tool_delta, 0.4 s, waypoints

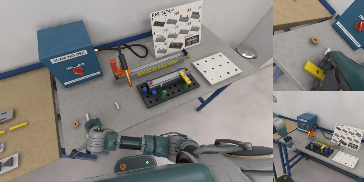R -226 705 158, 0 100 0, -62 0 79, 21, tips 17 22 106, 17 72 107, 6 44 74, -10 41 66, -21 39 59. Base. Head -9 59. Camera 701, 0 86 51, 100 0 0

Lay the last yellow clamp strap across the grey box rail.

R500500500500500500491t500505500i500492500m500500499r500500499l500500499 B500499500
